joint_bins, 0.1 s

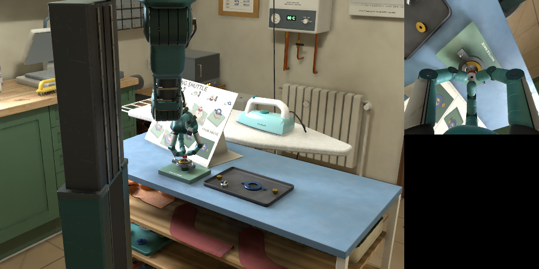R joints -104 35 58 -39 -106 -76, 34 464 74, 0 0 -100, -99 13 0, 14, tips 0 -16 137, 15 9 136, -11 6 136. Torso joints 812. Base. Camera 307 -1081 691, -13 94 -32, 99 14 1

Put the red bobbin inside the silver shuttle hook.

128 128 126 128 129 129 0 128 128 128 128 128 128 128 128 128 128 128 128 128
